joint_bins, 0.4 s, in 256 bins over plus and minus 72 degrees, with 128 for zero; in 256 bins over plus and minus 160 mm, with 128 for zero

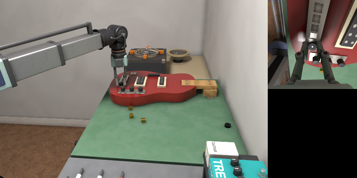R joints 37 93 156 156 0 -93 -48, 662 -469 75, 0 0 -100, 19 -98 0, 21. Torso joints 621. Base. Camera -322 -708 526, 88 16 -44, 16 -99 -5

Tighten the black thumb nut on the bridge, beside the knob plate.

128 128 128 128 128 128 207 1 128 128 128 128
